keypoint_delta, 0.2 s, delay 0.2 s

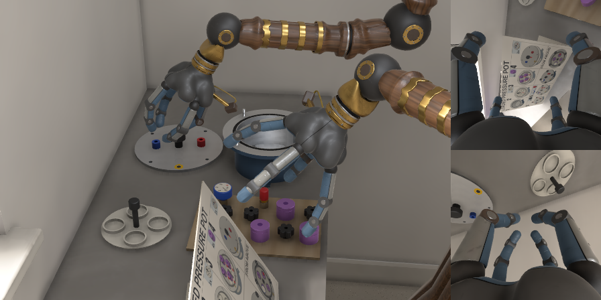R -163 886 1554, -53 85 -5, -78 -51 -35, 40, tips 0 -30 179, 30 0 179, 0 30 179, -30 0 179. L 67 784 1158, -65 76 -1, 42 37 83, 195, tips 0 110 179, 110 0 179, 0 -110 179, -110 0 179. Base. Camera 1078, -1 52 85, 100 2 0

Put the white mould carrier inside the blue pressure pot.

R493503490498498501504504503i500500500m500500500r500500500 L492505489503499502501504501r500500500 B558557541
